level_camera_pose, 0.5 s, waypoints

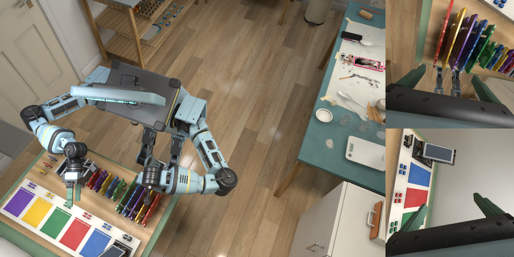R -501 1145 341, -1 46 -89, 16 -88 -46, 110. L -206 1239 434, -17 97 16, -92 -21 33, 110. Base. Camera 1417, -1 86 51, 100 1 0
R375786335499546411516412454110 L448810359483597516408479533110 B500500500

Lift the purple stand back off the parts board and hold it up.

L440811367499600502410499543110
